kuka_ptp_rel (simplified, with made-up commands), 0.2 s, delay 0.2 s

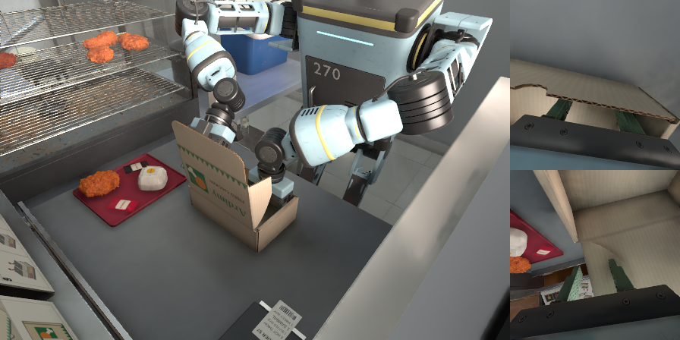R joints 115 31 -117 106 -147 55 -79, 599 -109 144, 76 14 -64, -11 99 9, 49. L joints 109 10 -121 83 -84 60 -110, 485 45 15, 0 0 -100, 0 100 0, 68. Torso joints 475. Base. Camera 979 409 630, -60 -51 -61, -66 75 3

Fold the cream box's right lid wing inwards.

R: PTP_REL {A1 0.03, A2 -0.01, A3 0.00, A4 -0.11, A5 0.09, A6 -0.09, A7 -0.09}
L: GRIP(68.4)
